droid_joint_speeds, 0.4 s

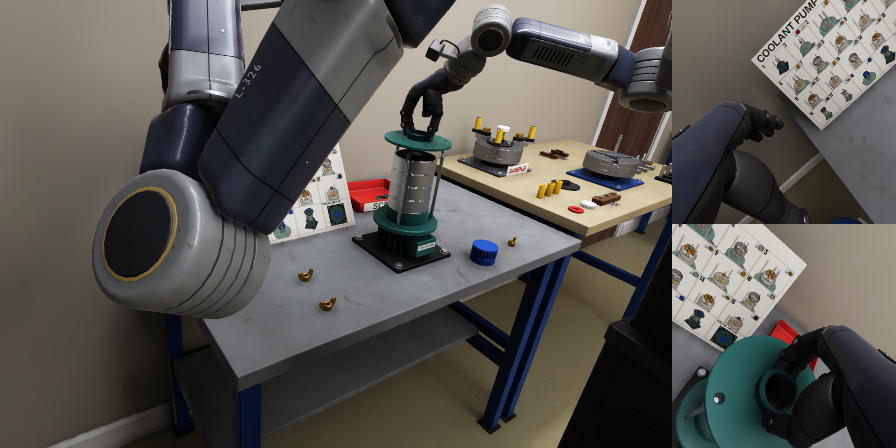R joints 45 64 -86 103 38 -73 48, 523 -127 285, 1 0 -100, 99 16 1, 41, tips 15 19 124, 25 75 125, 6 76 125, -10 43 56, -22 42 51. L joints 92 41 -67 127 47 -95 8, 383 330 336, 0 0 -100, -100 0 0, 96, tips 15 12 123, 21 -106 124, 4 -106 125, -13 -107 122, -28 -104 102. Torso joints 708. Base. Camera -221 424 491, 81 -40 -43, -41 -91 8

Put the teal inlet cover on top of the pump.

[-0.02, -0.03, -0.01, -0.01, -0.06, -0.03, 0.07, 0.73, 0.000, 0.000, 0.000, 0.000, 0.000, 0.000, 0.000, 0.000, 0.000, 0.000, 0.000, 0.000, 0.000, 0.000, 0.000, 0.00, 0.00, 0.00, 0.00, 0.00, 0.00, 0.00, 0.00, 0.000, 0.000, 0.000, 0.000, 0.000, 0.000, 0.000, 0.000, 0.000, 0.000, 0.000, 0.000, 0.000, 0.000, 0.000, 0.000, 0.000, 0.000, 0.000]
